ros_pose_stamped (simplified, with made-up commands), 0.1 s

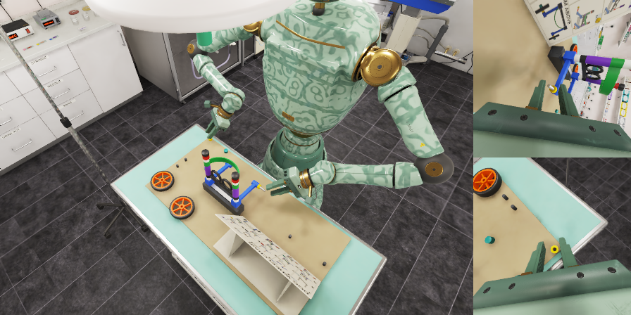R 353 -273 49, 52 -30 -80, -50 -87 0, 28. L 414 136 87, 58 -63 -52, 20 -51 84, 27. Base. Camera 878 423 958, -44 -44 -78, -69 73 -2
right_pose: {position: {x: 0.3527, y: -0.2730, z: 0.0491}, orientation: {x: 0.917, y: -0.245, z: 0.303, w: 0.082}}
right_gripper: {position: 0.0282}
left_pose: {position: {x: 0.4143, y: 0.1358, z: 0.0869}, orientation: {x: 0.840, y: 0.234, z: 0.224, w: 0.435}}
left_gripper: {position: 0.0266}
base: {forward: 0.0000, left: 0.0000, turn_left: 0.000}

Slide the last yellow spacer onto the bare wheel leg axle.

right_pose: {position: {x: 0.3528, y: -0.2730, z: 0.0455}, orientation: {x: 0.917, y: -0.245, z: 0.303, w: 0.082}}
left_pose: {position: {x: 0.4144, y: 0.1356, z: 0.0869}, orientation: {x: 0.840, y: 0.235, z: 0.224, w: 0.436}}
base: {forward: 0.0001, left: 0.0000, turn_left: 0.000}
